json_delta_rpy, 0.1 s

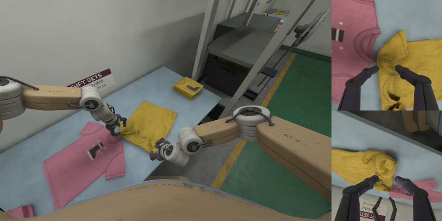R 299 62 83, 38 43 -82, -87 48 -15, 37, tips 0 -27 146, 0 26 146. L 413 270 84, 17 0 -99, 87 -47 15, 37, tips 0 27 146, 0 -26 146. Base. Head 0 52. Camera 92 2 685, 61 0 -79, 0 -100 0

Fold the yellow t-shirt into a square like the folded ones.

{"right": {"position": {"x": 0.9, "y": -1.6, "z": 10.1}, "rotation": {"roll": 0.6, "pitch": 1.8, "yaw": 0.0}}, "left": {"position": {"x": 0.6, "y": -1.1, "z": 9.7}, "rotation": {"roll": 0.4, "pitch": 2.1, "yaw": -0.4}}}
